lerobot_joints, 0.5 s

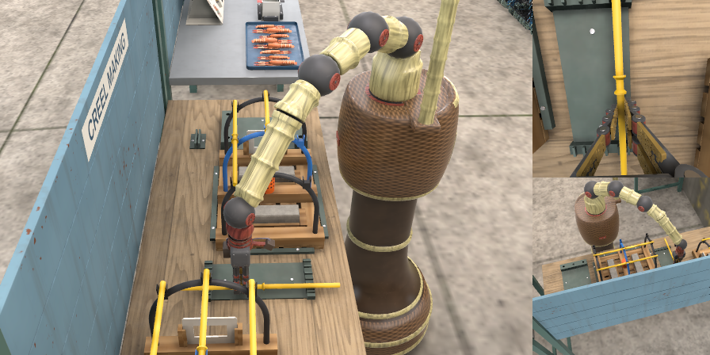R joints -47 67 24 46 0 44 47, 545 551 38, 0 0 -100, 0 100 0, 12. Torso joints 378. Base. Camera 532 1703 1324, -4 -79 -61, -100 4 1
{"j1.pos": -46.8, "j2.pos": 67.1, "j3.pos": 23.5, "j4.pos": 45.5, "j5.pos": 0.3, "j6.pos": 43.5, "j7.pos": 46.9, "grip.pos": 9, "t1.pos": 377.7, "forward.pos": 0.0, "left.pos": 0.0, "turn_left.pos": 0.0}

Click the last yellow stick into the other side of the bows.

{"j1.pos": -46.9, "j2.pos": 54.9, "j3.pos": 24.0, "j4.pos": 52.8, "j5.pos": 0.1, "j6.pos": 48.1, "j7.pos": 36.2, "grip.pos": 0, "t1.pos": 377.8, "forward.pos": 0.0, "left.pos": 0.0, "turn_left.pos": 0.0}
